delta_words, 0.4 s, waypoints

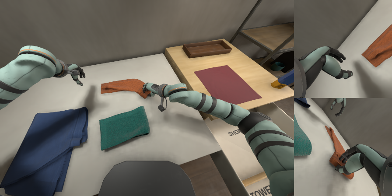R 0 454 323, -28 93 24, -70 -37 61, 19, tips 13 23 104, 18 54 106, 3 55 106. L -327 366 341, 0 100 0, 19 0 -98, 40, tips 13 -13 105, 18 -66 106, 3 -66 105. Base. Head 0 42. Camera 1233, 0 84 54, 100 0 0

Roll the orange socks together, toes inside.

R left 2 down 1 away 2 tipaway 6 tipleft 7 close 19t500506500i500490499m500491499 L right 0 close 1t500500500i500500500m500500500 B500500500
